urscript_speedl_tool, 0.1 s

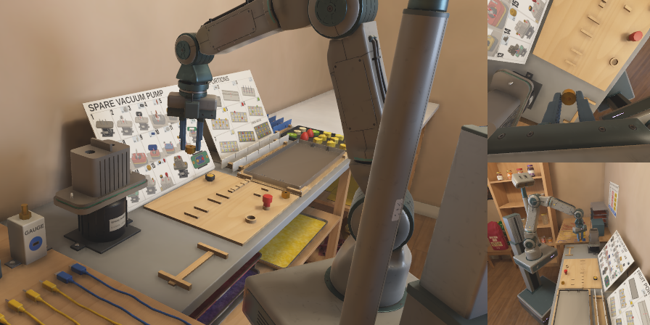R -96 347 1003, 0 100 1, 100 0 6, 25. Base. Camera 563, 3 35 93, 100 -9 0

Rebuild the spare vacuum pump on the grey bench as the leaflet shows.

speedl(in_tool([-0.123, -0.199, -0.082, 0.07, 0.01, 0.05]), a=5)
rq_move(255)
set_base([0.000, 0.000, 0.00])
